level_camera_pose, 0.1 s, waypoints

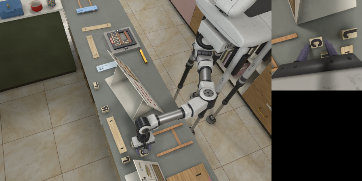R 90 1179 361, 8 97 -24, -94 -1 -34, 53. Base. Camera 1212, 3 84 53, 100 -4 0
R522795340508597476406499466053 B500500500

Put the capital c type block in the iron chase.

R522795340508597476406499466035
